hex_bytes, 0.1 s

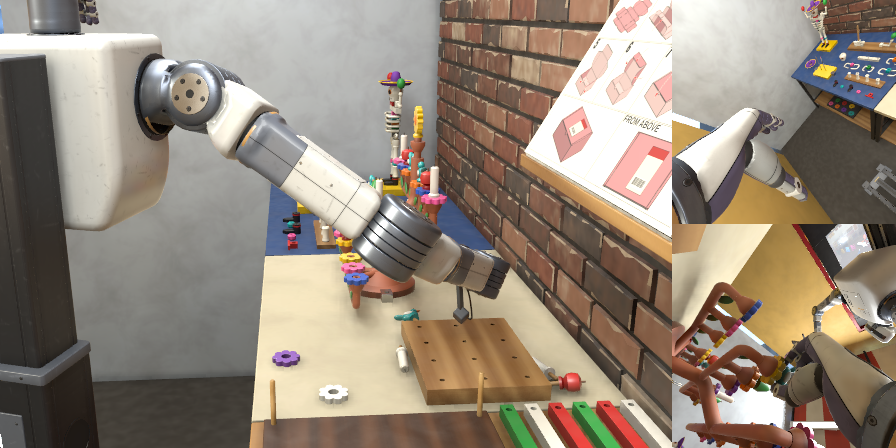R 115 414 1380, -19 -19 96, -98 -4 -20, 16, tips 15 26 125, 15 70 126, 6 44 63, -10 43 57, -22 41 52. L -565 14 1682, 0 100 0, -27 0 -96, 96, tips 15 12 123, 21 -106 124, 4 -106 125, -13 -107 122, -28 -104 102. Base. Camera 601, 0 28 96, 100 1 0

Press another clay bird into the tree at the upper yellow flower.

7D981378F800800800BE98008008007FE7E08028007FA81380080C7EE80F7ED820800800800800800800000800800800800800800800800800800800800800800800800800800
